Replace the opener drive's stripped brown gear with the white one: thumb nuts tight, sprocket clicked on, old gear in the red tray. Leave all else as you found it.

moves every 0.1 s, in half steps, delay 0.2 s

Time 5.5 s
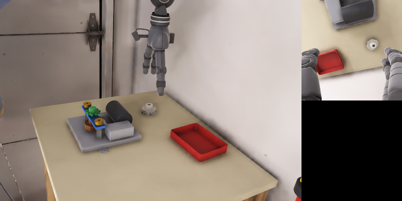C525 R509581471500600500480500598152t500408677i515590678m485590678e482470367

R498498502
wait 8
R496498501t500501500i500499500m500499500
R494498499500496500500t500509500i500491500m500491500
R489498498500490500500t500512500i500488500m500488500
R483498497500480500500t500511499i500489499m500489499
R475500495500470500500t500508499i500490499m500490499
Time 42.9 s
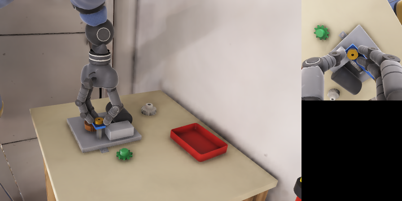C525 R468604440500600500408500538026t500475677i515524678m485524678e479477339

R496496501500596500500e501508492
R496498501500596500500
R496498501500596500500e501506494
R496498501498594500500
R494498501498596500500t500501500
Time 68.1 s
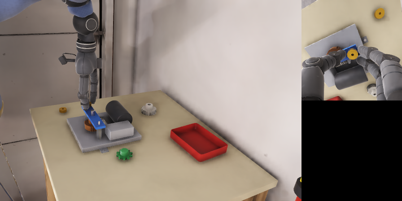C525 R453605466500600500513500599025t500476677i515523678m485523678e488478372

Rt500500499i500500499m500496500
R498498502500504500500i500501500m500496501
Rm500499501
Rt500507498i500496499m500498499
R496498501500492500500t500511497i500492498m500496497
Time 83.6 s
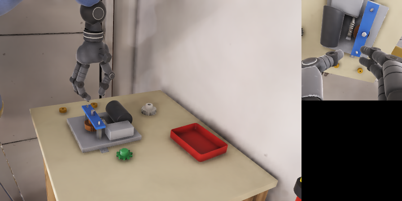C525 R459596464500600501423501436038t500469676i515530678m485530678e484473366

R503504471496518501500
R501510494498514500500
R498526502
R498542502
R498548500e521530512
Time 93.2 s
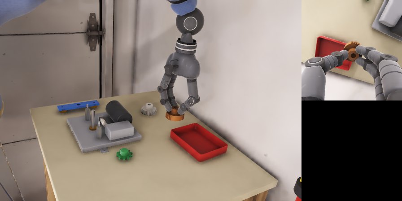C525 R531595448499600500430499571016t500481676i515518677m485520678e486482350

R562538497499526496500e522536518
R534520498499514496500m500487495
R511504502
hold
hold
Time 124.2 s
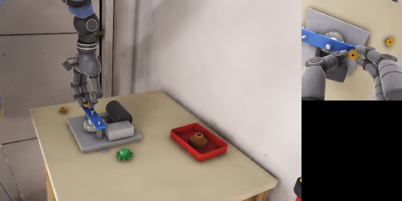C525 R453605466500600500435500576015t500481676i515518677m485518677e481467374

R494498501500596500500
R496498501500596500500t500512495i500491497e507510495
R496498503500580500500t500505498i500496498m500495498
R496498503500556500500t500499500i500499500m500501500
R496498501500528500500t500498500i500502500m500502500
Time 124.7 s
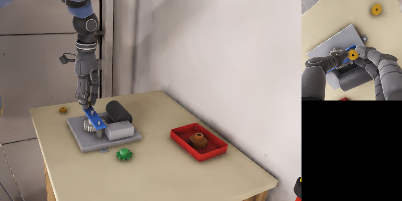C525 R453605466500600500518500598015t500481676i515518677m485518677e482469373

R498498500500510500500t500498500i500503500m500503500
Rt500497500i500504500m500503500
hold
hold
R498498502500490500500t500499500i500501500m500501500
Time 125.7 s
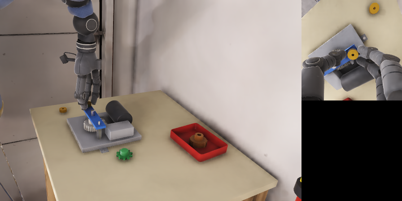C525 R453605466500600500509500600025t500475676i515523678m485523678e482469373

R498498502500404500500
R500498502500404500500e496494499
R500498502500404500500
R499498504500404500500e494492499
R497498505500404500500
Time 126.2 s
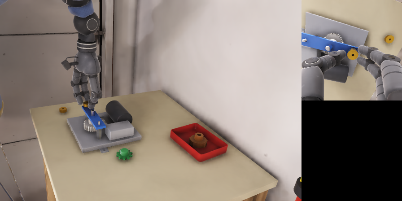C525 R453605466500600500428500569027t500474676i515524678m485523678e481467374

R497498505502404500500e496494499
R498498502502404500500
R498498500500404498500e496492501
R496498503500404498500
R497498505500406500500e494492501
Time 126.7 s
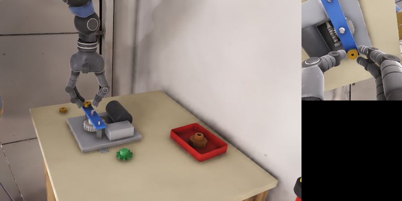C525 R453605467500600500401500485027t500474676i515524678m485523678e479465374

R496498503500404500500
R496498503500402500500e496492499
R496498503502402500500
R496498503502406500500e494492499
R496498501500404500500
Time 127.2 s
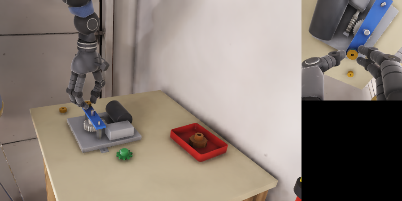C525 R453605467500600500451500413027t500474676i515524678m485523678e477462376

R496498501500404498500
R496498501500404500500e496494499
R496498501500404500500
R496496501502404500500e491492498
R496498501502404500500
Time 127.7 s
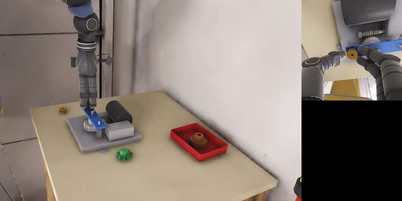C525 R453605467500600500537500407027t500474676i515524678m485523678e475460377

R496498501500404500500
R498498500500404500500e494494501
R498498500500404500500
R496500501500410500500t500504500i500497500m500497500
R496500501500430500500i500496500m500496500e496496501
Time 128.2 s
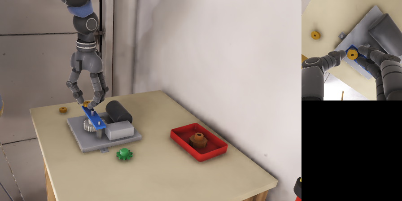C525 R453605467500600500596500472027t500474676i515524678m485523678e473457378

R498500500500456500500t500504500m500496500
R498498500500480500500t500499500i500496500m500496500
Rt500499500i500496500m500496500
Ri500496500m500496500
Ri500501500m500499500
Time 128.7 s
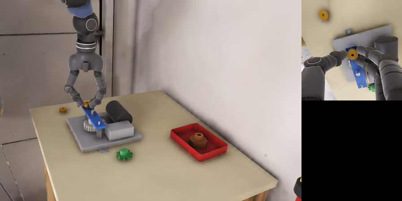C525 R452605467499600500598501518020t500477677i515520678m485519678e472456378

R496498503500502498500t500505499i500498499m500498499
R496498503500516498500t500507498i500496498m500496498
R496498503500538500500t500507498i500495498m500495498
R498498502500564500500t500507497i500494498m500494498e509510492
R498498502500586500500t500509497i500493498m500492497
R499498504500594500500t500510496i500492498m500492497e509510494
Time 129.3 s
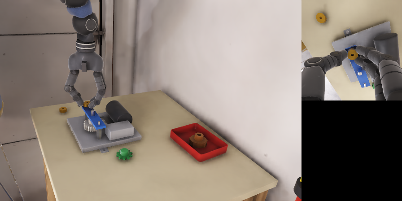C525 R452605467500600500600500504017t500479676i515519677m485518678e473457378

R499498504500596500500t500512495i500491497m500491496
R498496502500596500500t500513495m500490496e507510495
R500496502500596500500t500512495
R500496502500596500500e507510495
R500496502498596500500
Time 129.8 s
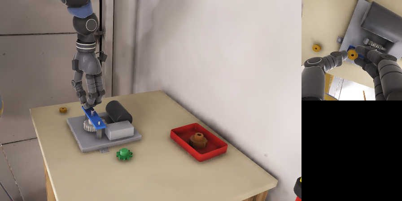C525 R453605467500600500562500422015t500479676i515517677m485517677e475459377

R500496502498596500500e507510495
R500496502500596500500
R500496500500596498500e508510490
R500496500500596500500
R498496500498596500500e507510493
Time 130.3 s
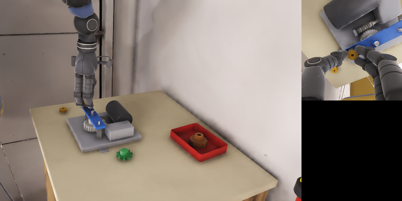C525 R453605467500600500486500401015t500480676i515517677m485517677e477461376

R500496500498596500500
R498496500500598500500e505508495
R498496500500596500500
R498496500498596500500e507510495
R498496500498596500500
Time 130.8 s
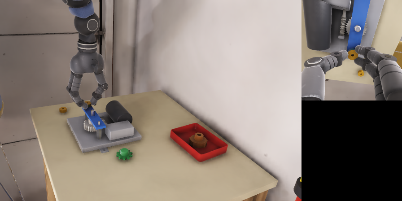C525 R453605467500600500413500450015t500480676i515517677m485517677e478464375

R498496500500596498500e507508493
R498496498500596498500
R498496500500596500500e505510493
R498496500500596500500
R498496500500596500500e507510493
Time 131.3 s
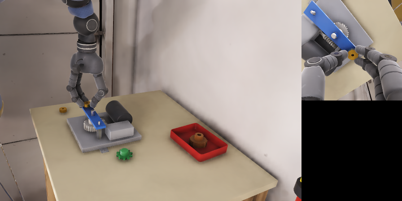C525 R453605467500600500411500545015t500480676i515517677m485517677e481467374

R496496501498596500500
R496496501498598500500e507510495
R496496501500598500500e504508491
R496496501500598500500
R496496501500584500500t500506498i500495498m500494498e507510493
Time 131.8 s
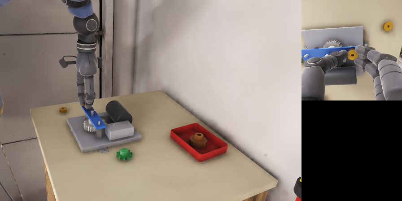C525 R453605466500600500481500598015t500480676i515517677m485517677e482469374

R498496502500558500500t500501500i500499500m500499500
R498496502500534500500t500499500i500501500m500501500
Rt500498500i500503500m500503500
Rt500498500i500503500m500503500
hold
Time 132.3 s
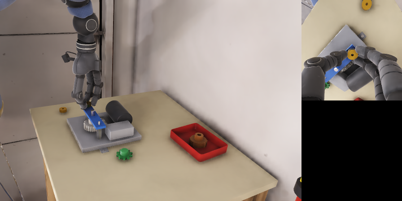C525 R453605467500600500537500593018t500478676i515518678m485518678e483470373

hold
R498498500500484500500t500501500i500501500
R498496500500462500500e495496497
R498496500500436500500
R498496502500414498500e494492499
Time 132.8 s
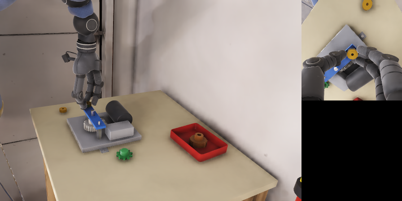C525 R453605466500600500529500596022t500477676i515521678m485521678e483470373

R498496502500406498500t500499500i500501500m500502500
R498498502500404500500e496494499
R498498502500404500500i500501500
R498498502500404500500t500499500i500501500m500501500e496494499
R498498502500406500500t500499500i500501500m500501500
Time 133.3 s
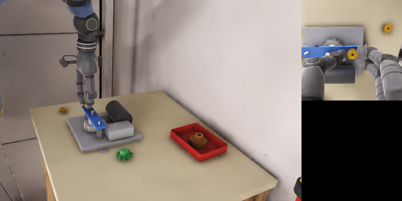C525 R453604467500600500442500581023t500476676i515522678m485522678e481467374

R498498502500404500500t500499500i500501500m500501500e496494499
R499498504500404500500t500499500m500501500
R499498504502404500500i500501500e494492501
R498498502502404500500
R496498503500406498500
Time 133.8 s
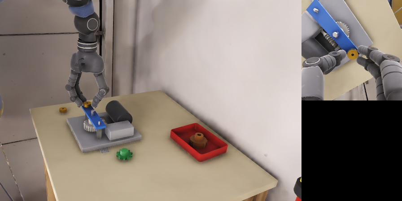C525 R453605467500600500401500514026t500475676i515523678m485523678e480466374

R496498503500404498500e494494503
R496498503500404500500
R496498503500404500500e494492499
R496498503500404500500
R496496503500404500500e494492499
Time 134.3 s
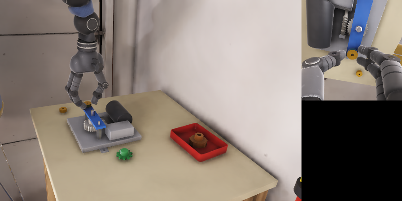C525 R453605467500600500427500431026t500475676i515524678m485524678e478463375

R496498503502404500500
R496498503502404500500e496492499
R496498501500404500500
R496498501500404500500e494492501
R496498501500406500500
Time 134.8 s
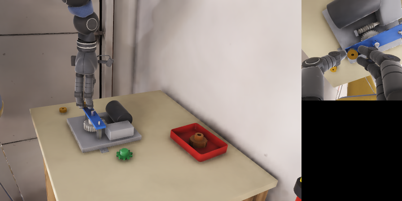C525 R453604467500600500510500400026t500475676i515524678m485524678e476461376

R496496501500404500500e493494497
R496498501502402500500
R496498501502404500500e494492499
R498498498500404500500
R498500500500404498500
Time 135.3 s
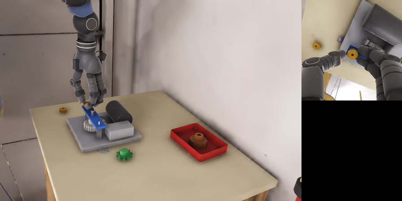C525 R452605467500600500584501446026t500475676i515524678m485524678e474458377

R498500500500416500500t500504500i500495500m500495500e496496499
R498500500500442500500
R496498501500466500500t500504500m500495500
R498498500500486500500t500499500i500495500m500495500
R498498502500496500500t500502499i500499499m500498499
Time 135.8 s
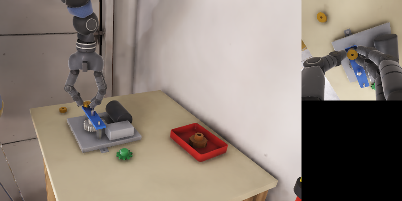C525 R452605467500600500599500514020t500477677i515520678m485520678e472456378

Rt500508497i500495498m500495498
Rt500514495i500492497m500492497
R498498500500508500500t500515494i500490496m500490496
R498498502500524500500t500514495
R498498502500548500500e504504497
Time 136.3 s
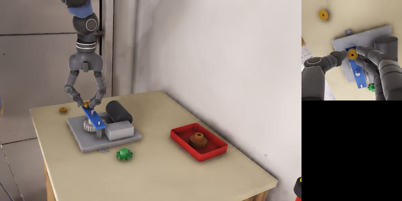C525 R452605467500600500598500517017t500479676i515519678m485519678e472456378

R498498502500574498500
R498498502500590498500i500491497
R499498504500596500500e509512492
R500498502500596500500
R500496502498596500500e507510495
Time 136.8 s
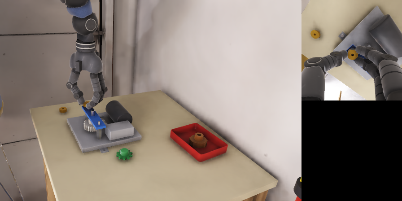C525 R452605467500600500591500458017t500479676i515518677m485518677e474458378

R500498502498596500500
R500498502500596500500e509510494
R500496502500598500500
R500498502500596500500e507510495
R500498500498596500500
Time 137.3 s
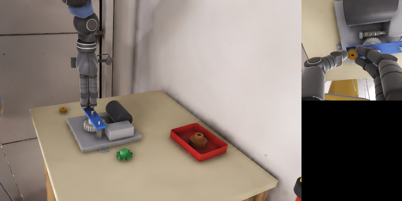C525 R453605467500600500523500403017t500479676i515518677m485518678e476460377

R500496500498596498500
R500498500498596498500e507510497
R498498500500598500500
R498496500500598500500e506510491
R500496500500596500500
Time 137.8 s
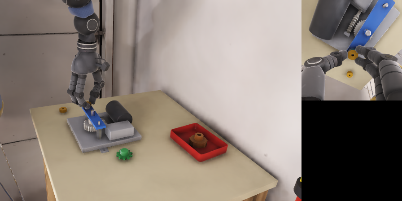C525 R453605467500600500438500421017t500479676i515518677m485519678e478462376

R498498500498596500500e507510495
R498498500498596500500
R498496500498596500500e507510495
R498498498500596500500
R496498501500598500500e507510493
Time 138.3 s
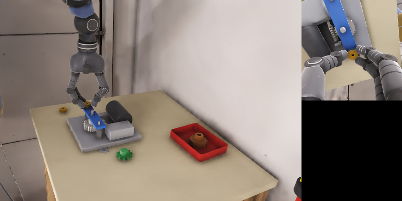C525 R453605467500600500400500500017t500480676i515519677m485519678e479465375

R496496501500596500500
R496496501500594500500e507510495
R496498501500596500500
R496498501498596500500e507510495
R496496501498598500500
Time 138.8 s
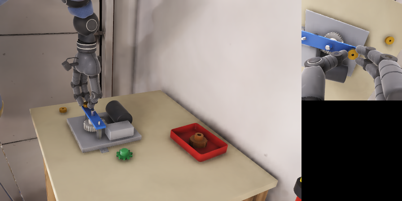C525 R453605466500600500438500578017t500480676i515519678m485519678e481467374

R496496503500598500500e507510493
R496498503500594500500t500511496i500491497m500490497
R498496502500574500500t500505499i500496499m500496499e505508493
R498496502500550500500t500499500i500501500m500501500
R498498502500526500500t500498500i500502500m500502500
